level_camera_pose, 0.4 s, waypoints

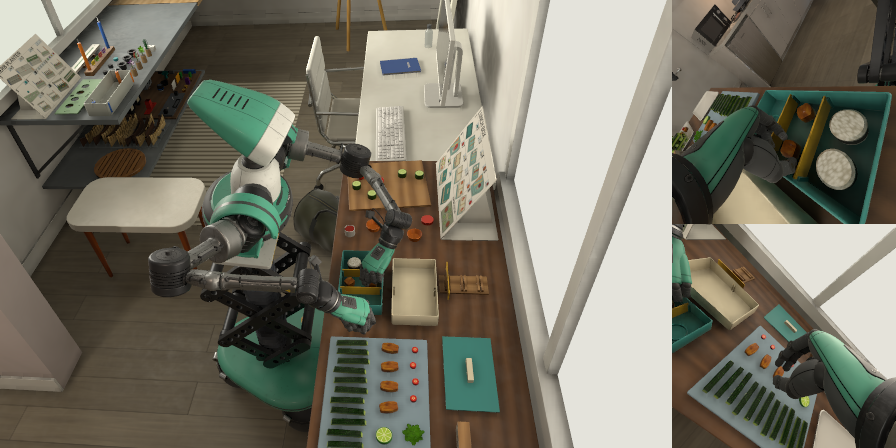R -29 1158 833, 0 100 0, 100 1 9, 13, tips 15 33 125, 24 61 125, 6 61 125, -10 40 66, -21 39 59. L 23 1323 1126, -1 100 -3, 72 3 70, 19, tips 15 -23 124, 15 -70 125, 7 -44 69, -10 -41 61, -22 -40 55. Base. Camera 2214, -5 69 72, 100 7 0
R493790458500600500600501509013t500500500i500500500m500500500r500500500l500500500 L506831532499600497572503570019t500500500i500500500m500500500r500500500l500500500 B500500500

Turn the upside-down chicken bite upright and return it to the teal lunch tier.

L504823532496600498572505569020i499499500m500501504r500500502l500500501
